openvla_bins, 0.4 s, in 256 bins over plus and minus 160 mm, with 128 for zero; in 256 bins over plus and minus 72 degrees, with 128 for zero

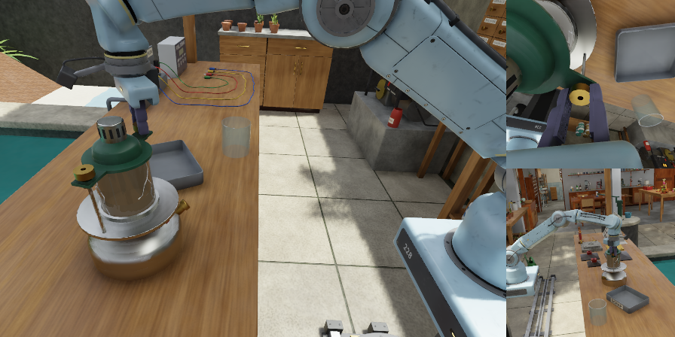R -210 -86 523, -5 83 55, -56 -48 67, 23. Base. Camera 460, 5 -83 -55

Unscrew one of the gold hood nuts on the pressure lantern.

125 131 122 132 58 81 48 128 128 128
